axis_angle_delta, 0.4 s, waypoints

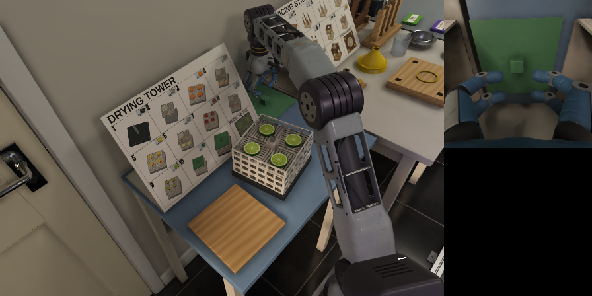R 882 -298 854, 1 0 -100, -1 100 0, 42, tips 18 -29 131, 18 29 131, -18 29 130, -18 -29 130. Camera 301 393 1538, 52 -44 -73, -71 -70 -9

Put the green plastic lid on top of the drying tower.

position: 0.0 0.0 -4.3; rotation: 0.65 0.76 0.10 0.2; gripper: 4.2; thumb: 0.0 0.0 0.0; index: 0.0 0.0 0.0; middle: 0.0 0.0 0.0; ring: 0.0 0.0 0.0
